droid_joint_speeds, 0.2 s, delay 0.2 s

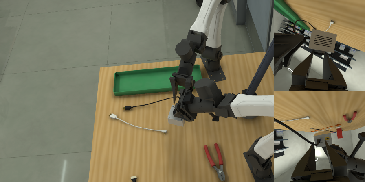R joints 49 -20 143 -5 82 -9, 283 -13 119, 46 76 -46, -87 49 -7, 34. L joints 48 -29 147 -4 100 20, 302 55 137, 73 -55 -40, 49 83 -25, 32. Camera 481 1106 1293, -3 -72 -69, -98 16 -13

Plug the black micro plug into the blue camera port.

[-0.81, -0.55, -0.17, 1.03, -0.35, -0.19, 0.42, 0.15, 0.23, -0.10, -0.06, 0.21, 0.02, 0.70]
